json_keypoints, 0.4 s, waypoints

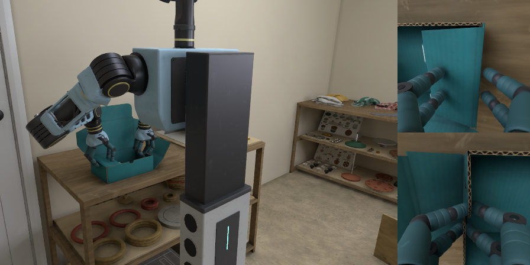R 463 -103 54, 7 1 -100, -2 100 1, 0, tips 17 1 122, 19 13 129, -19 6 131, -19 -6 130. L 463 102 76, 0 -16 -99, 1 99 -16, 50, tips 18 33 131, 19 -33 131, -19 -33 132, -19 33 131. Base. Camera -687 622 565, 70 -65 -28, -68 -74 2
{"right": {"points": [454.9, -104.5, 173.2, 463.6, -113.2, 53.4, 463.2, -93.2, 53.6], "thumb": [17.5, 0.8, 122.4], "index": [18.6, 13.0, 128.7], "middle": [-18.6, 6.4, 130.6], "ring": [-18.6, -5.8, 130.4]}, "left": {"points": [462.8, 121.6, 194.5, 463.6, 136.6, 70.4, 462.7, 67.2, 82.0], "thumb": [18.4, 33.2, 131.1], "index": [18.6, -33.3, 131.4], "middle": [-18.6, -33.4, 131.6], "ring": [-18.6, 33.1, 130.7]}, "base": [0.0, 0.0, 0.000]}

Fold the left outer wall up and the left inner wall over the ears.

{"right": {"points": [455.3, -104.3, 172.1, 463.7, -113.6, 52.3, 463.3, -93.6, 52.4], "thumb": [17.7, 20.5, 104.8], "index": [18.6, -18.0, 110.7], "middle": [-18.6, -30.5, 103.6], "ring": [-18.6, 30.2, 103.4]}, "left": {"points": [463.2, 100.7, 168.8, 464.3, 135.6, 48.6, 463.3, 64.6, 49.0], "thumb": [18.4, 33.3, 131.2], "index": [18.6, -33.0, 131.0], "middle": [-18.6, -33.8, 131.8], "ring": [-18.6, 32.9, 130.7]}, "base": [-0.1, 0.1, 0.000]}
